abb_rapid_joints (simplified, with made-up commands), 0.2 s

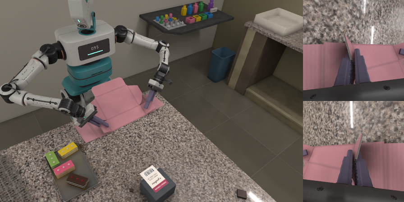R joints 65 62 -72 107 99 -50 -126, 503 -153 37, 27 63 -73, -21 -70 -68, 6. L joints 57 55 -60 104 94 -58 -127, 510 130 37, 25 -64 -73, 17 -71 68, 7. Torso joints 331. Base. Camera 1323 -550 1044, -56 49 -67, 62 78 6
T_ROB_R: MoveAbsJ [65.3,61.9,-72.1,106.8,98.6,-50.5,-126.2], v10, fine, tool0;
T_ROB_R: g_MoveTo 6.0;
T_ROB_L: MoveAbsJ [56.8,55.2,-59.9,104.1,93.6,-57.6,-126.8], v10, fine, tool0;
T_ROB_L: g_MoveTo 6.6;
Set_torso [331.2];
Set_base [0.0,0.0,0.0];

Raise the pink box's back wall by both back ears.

T_ROB_R: MoveAbsJ [64.6,61.3,-71.8,104.9,101.0,-51.0,-127.1], v40, fine, tool0;
T_ROB_R: g_MoveTo 0.0;
T_ROB_L: MoveAbsJ [56.2,54.6,-59.6,102.2,95.6,-58.1,-126.7], v40, fine, tool0;
T_ROB_L: g_MoveTo 0.0;
Set_base [-0.1,0.0,0.0];
